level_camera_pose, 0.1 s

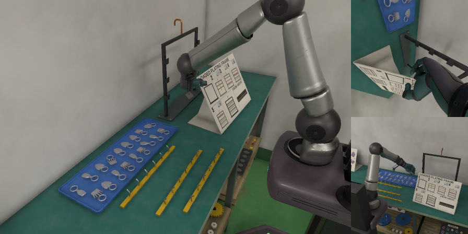R 100 470 990, 69 47 55, -72 46 52, 16, tips 16 24 106, 18 67 106, 6 43 73, -10 40 65, -21 39 59. Base. Camera 1496, -1 54 84, 100 1 0
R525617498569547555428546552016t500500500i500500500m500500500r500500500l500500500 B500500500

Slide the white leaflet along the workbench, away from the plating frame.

R522629499568531566429549550019t500498500i499505501m500500501r500500501l500500501
